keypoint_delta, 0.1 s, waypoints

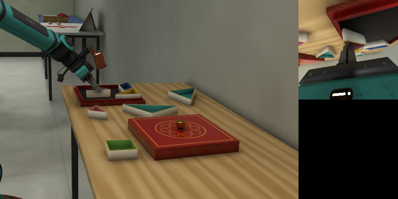R -193 389 1540, 63 75 19, -30 0 96, 3. Camera 458, 1 27 96, 100 -4 0

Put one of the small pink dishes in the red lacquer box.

R500506500499500505502500496
